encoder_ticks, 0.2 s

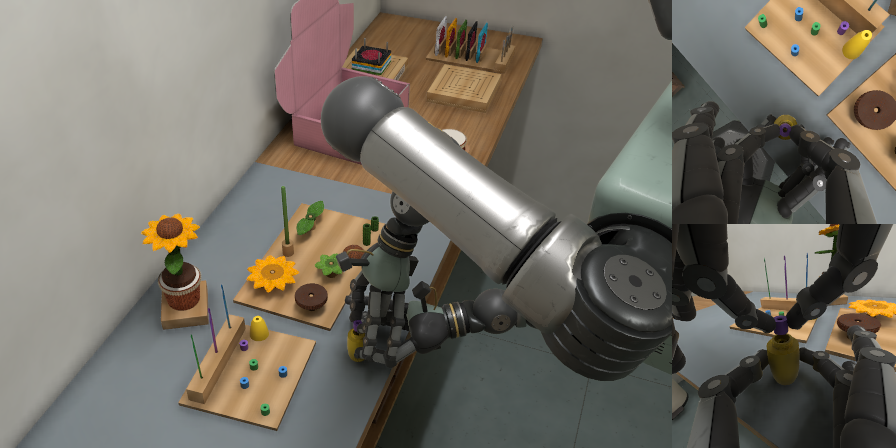R joints -22 -6 -16 104 -26 -9 77, 470 82 39, 74 65 -17, 66 -75 0, 29, tips 0 -24 144, 23 78 145, 0 22 146, -23 78 145. L joints 107 -6 -129 102 -72 4 -22, 471 83 90, 18 39 -90, 83 -55 -7, 8, tips 0 15 144, 23 -79 145, 0 -11 146, -23 -79 145. Torso joints 737. Base. Camera -27 843 1061, 45 -62 -64, -82 -57 -2
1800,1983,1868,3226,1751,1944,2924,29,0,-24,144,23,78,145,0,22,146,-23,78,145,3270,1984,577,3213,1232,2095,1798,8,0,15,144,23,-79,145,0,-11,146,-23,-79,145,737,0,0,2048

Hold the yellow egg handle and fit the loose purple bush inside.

1799,1983,1868,3226,1751,1944,2924,14,0,-12,141,23,78,145,0,3,139,-23,78,145,3258,1980,570,3206,1237,2086,1799,0,0,6,140,23,-79,145,0,3,140,-23,-78,145,737,0,0,2048
